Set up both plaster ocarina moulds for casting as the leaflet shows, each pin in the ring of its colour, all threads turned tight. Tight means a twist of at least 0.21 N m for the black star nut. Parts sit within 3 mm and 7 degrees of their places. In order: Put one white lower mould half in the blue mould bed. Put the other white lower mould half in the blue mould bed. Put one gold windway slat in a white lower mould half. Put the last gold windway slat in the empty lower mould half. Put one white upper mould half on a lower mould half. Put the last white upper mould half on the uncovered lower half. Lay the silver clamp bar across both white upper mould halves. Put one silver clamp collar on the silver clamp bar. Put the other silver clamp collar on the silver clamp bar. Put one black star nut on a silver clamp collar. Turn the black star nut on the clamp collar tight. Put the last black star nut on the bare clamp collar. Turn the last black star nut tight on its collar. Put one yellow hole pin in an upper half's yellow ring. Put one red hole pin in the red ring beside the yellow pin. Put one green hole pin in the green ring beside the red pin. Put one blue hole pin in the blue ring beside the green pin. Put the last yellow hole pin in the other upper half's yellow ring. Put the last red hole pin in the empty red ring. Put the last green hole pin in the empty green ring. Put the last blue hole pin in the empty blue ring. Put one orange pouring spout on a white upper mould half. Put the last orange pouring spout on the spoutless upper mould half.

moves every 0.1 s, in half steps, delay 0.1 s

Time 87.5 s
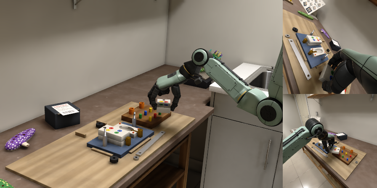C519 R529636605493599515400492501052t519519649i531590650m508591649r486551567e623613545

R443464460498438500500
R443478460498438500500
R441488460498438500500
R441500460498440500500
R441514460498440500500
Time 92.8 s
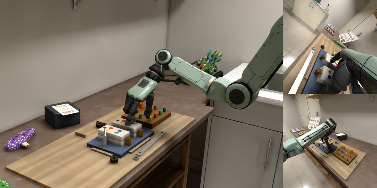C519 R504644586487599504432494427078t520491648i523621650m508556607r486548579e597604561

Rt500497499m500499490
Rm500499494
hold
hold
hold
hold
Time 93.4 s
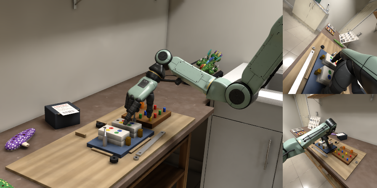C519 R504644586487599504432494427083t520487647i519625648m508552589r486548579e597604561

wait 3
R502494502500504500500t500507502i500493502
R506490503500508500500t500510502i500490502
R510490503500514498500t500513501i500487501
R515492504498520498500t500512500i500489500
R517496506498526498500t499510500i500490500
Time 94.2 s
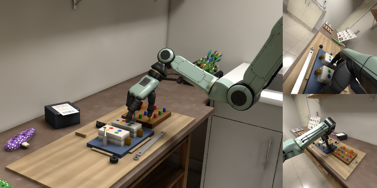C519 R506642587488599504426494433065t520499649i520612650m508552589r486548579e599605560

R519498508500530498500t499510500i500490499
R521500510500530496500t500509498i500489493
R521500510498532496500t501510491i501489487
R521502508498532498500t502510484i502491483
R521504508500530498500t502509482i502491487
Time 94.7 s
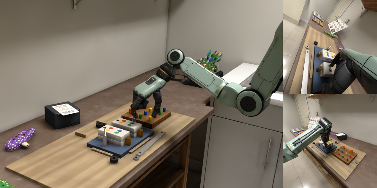C519 R511641589492600505410495457039t520515644i520594640m508552589r486548579e607608555

R521506508500530498500t501508488i501497493
R521506508498532498500t501507495i501496499
R521506510498532496500i500497500
R521508510498530496500t500502500
R521510508498530498500
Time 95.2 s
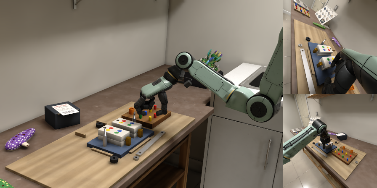C519 R517643592496600505401497486023t522526629i522586631m508552589r486548579e614611549

R521508510500530498500
R521510510500530498500t500501499i500497499m500500499
R521512508498532498500t500500499i500499500m500501500
R521514508498532498500t500501500i500499500
R521514510498530500500i500501500m500500501
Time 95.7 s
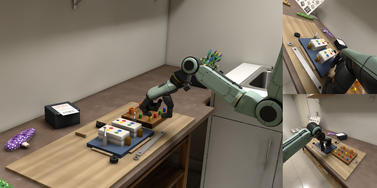C519 R524646594499600503401498517022t522527628i523584630m508553589r486548579e621613544

R521518508498530500500i500501500
R521520508498530498500
R519524508498528498500
R517528508498526500500
R513530505498518500500
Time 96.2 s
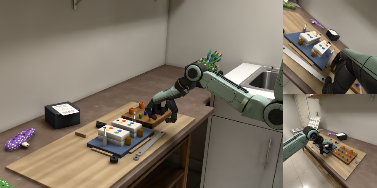C519 R529652596500600501410500544021t522528629i523585630m508552590r486548579e627613539

R506528503500510500500
R504528502
R502528500
R500526500
R500520500
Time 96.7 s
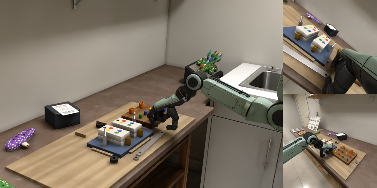C519 R531660597500600500413500550021t522528629i523585630m508552590r486548579e629613538

R500512500
hold
hold
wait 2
R500510500t500504500i500497500
R500518500t500505500i500495500
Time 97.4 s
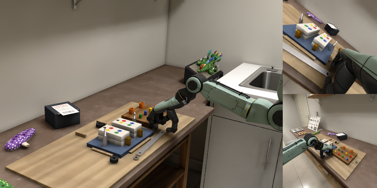C519 R531662597500600500413500550021t522528629i523585630m508552590r486548579e630613537

R502522500
R502520500i500495500
R500510500t500501500i500495500
Rt500501500i500496501
Rt500502500i500496501
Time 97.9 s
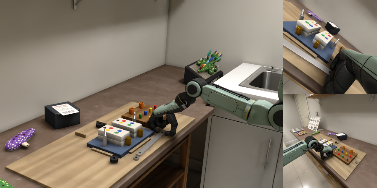C519 R531666597500600500413499550013t522533629i523578630m508552590r486548579e630613537

Rt500504500i500496501
Rt500504500i500495500
Rt500504500i500495500
Rt500499500i500499500
Rt501503498i501496498m500500498r500500499
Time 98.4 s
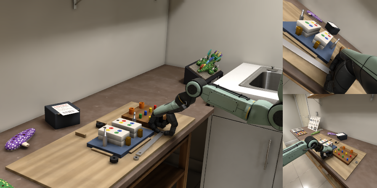C519 R531666597499600500413499550007t522537629i524572631m508552590r486548579e630613537

Rt501508496i501492496m500499496r500500497
Rt501513494i502488494r500500496
Rt501511495i502489495m500500496
Rt501512495i502487494m500500496r500500497
R502504502m500500496r500500497
R510504513m500500496r500500497
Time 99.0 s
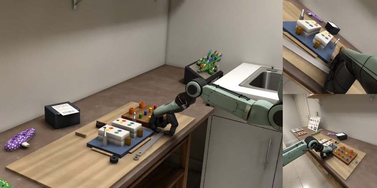C519 R531666597500600500413499550005t522538628i524572630m508552584r486548575e630613537

R519504528m500500496r500501497
R524504537m500500496r500501497
R525504539
R525502539m500501498r500501497
R527502539
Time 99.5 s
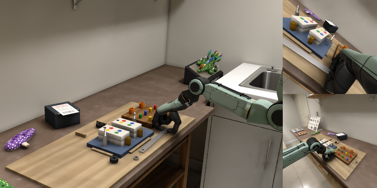C519 R535666604499600500413499550005t522538628i524572630m508552578r486549570e629613538

R527502539
R525502539m500502499r500502499
R525502539
R525502539
R524502535
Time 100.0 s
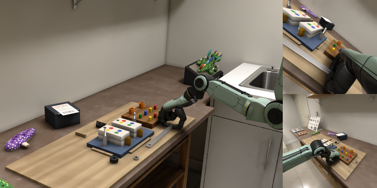C519 R542666615499600500413499550006t522538628i524571630m508554576r486551568e628613540

R522502532
R512502521
hold
hold
hold
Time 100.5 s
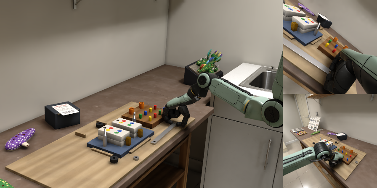C519 R546666621500600500413500550006t522538628i524571630m508555576r486552568e627613542

Rt500506497i501494497
Rt501500500i500499500
Rt500499500i500501500
Rt500499500
Rt500499500i500502500
Rt500498500
Rt500494501i499506500m500500501r500500501
Rt500490501i498512500m500499506r500498505
Rt500489500i498516500m500500507r500497508
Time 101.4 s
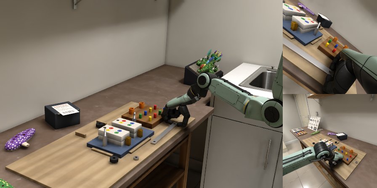C519 R546666621500600500413500550013t523533629i524576630m508554577r486552568e627613542

Rt499490500i498513500m500500507r500497508
Rt499493500i498511501m500500506r500499506
Rt500498500i499505501m500498507r500500505
Rt500501501i500500501r500500503
Rt500507499i501495499m500499500r500500499
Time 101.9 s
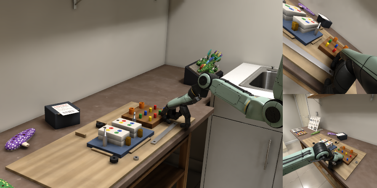C519 R547666621499600501413499550028t522522628i522586629m508553588r486549579e627613542

Rt500512498i501490498m500500496r500500496
Rt501514496i502488496
R500494500t500499501i499504502m500500502r500500502
R500480500m500500503
R495470491
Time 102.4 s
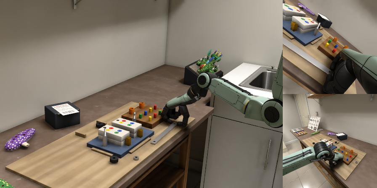C519 R546665621500600500413500550014t522532627i523579629m508552587r486548578e627613542

R487468475m500500501
R477474454
R466482435
R461494424
R461504424
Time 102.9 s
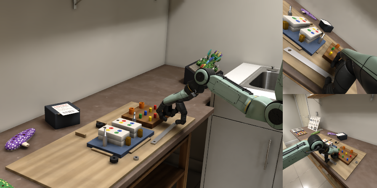C519 R540659610500600501413500550022t522527629i522585630m508552589r486549579e629613539

R469512439
R479518460
R488518481
R495510494498500500500
R500502498
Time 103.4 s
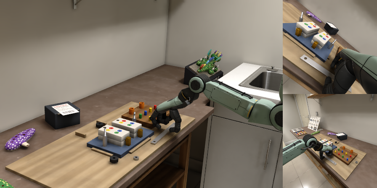C519 R534662598500600501413500550022t522527629i522585630m508552589r486549579e631613536

hold
hold
hold
R500508502500502500500t500503500i500497500
R500518504500504500500t500505500i500495500
R500520504
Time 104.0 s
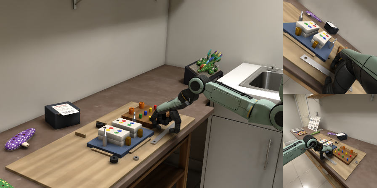C519 R534663598500600500414500551020t522529629i523583630m508552589r486549579e631613536

R500518502t500503500i500495500
R500512500i500495500
Rt500501500i500496501
Rt500502500i500496501
Rt500504500i500496501
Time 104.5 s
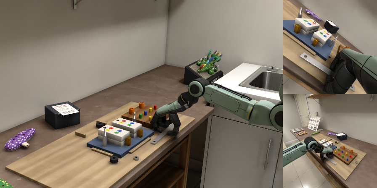C519 R534666598500600500414500551012t522533629i524576630m508552589r486549579e631613536

Rt500504500i500496501
Rt500504500i500496501
Rt500498500i500496501
Rt500501499i500498499
Rt501507497i501494497m500500497r500500497
Rt502513494i502491494m500500496
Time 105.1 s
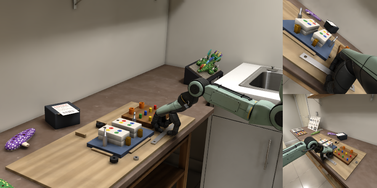C519 R533666598500600500414500551007t522535629i524571630m508552589r486549579e631613536

Rt502513495i502490495r500500496
Rt501513495i502488495m500500496r500500497
R502502498m500500496r500500497
R502498498m500500496r500500497
R498490498m500500496r500501497
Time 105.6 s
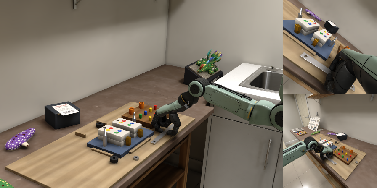C519 R534666598500600500414500551005t522538628i524571630m508552582r486549574e631613536

R481468492
R462446486i503488493m500500496r500501497
R441440479500502502500
R426442472m500501497r500501497
R420444471500502500500
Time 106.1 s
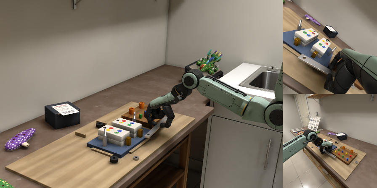C519 R524655594499600500415499552005t522538628i526571631m508552577r486550570e627613539

R418448469500502500500
R418452467500502502500
R416456467500502502500t502512495m500501500r500501499
R416460467500502502500
R418468469500502502500
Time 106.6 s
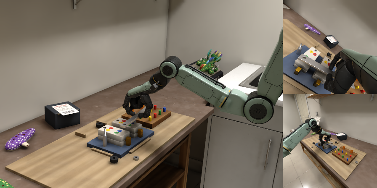C519 R501642585499600501416498554005t522538629i526571631m508554576r486551568e609610545

R433486473500502502500
R452502481500502502500
R477508491
R496508498
R502506500
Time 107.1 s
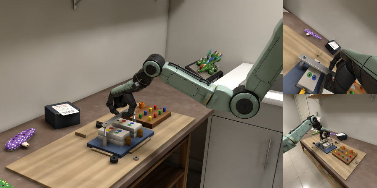C519 R487640580498600501417498556006t522538629i526571631m508554576r486552567e596606545

hold
hold
hold
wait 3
R500500502
R500502502500504502500
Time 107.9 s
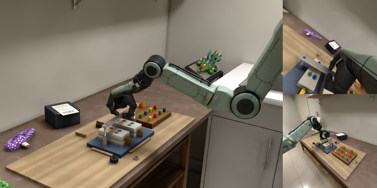C519 R487641580498600501417497555006t522538629i526571631m508554576r486552567e596607545

R500504500500506502500
R500504500500504502500
R500504500500504504500
R500506500
R500508500500502502500t503512495i501487492
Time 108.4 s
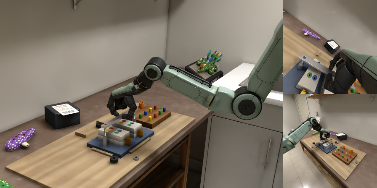C519 R487642580495600501419495559006t522538629i526571631m508554576r486552567e598607545

R500510500500502500500
R500510500
R500508500
R502510500
R502510500
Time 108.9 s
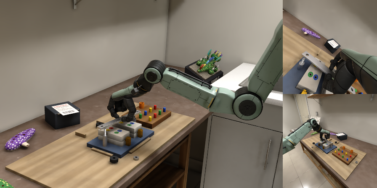C519 R487645580495600501420495560006t524537629i525571630m508554576r486552567e598607544

R500510500
R500508500
R500508500
R500510500
R500510500
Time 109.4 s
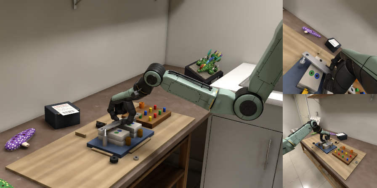C519 R487648580495600501420495560006t524537629i524571630m508554576r486552567e599608544

R502510500
R502510500
R500508500
R498508500
R500508500
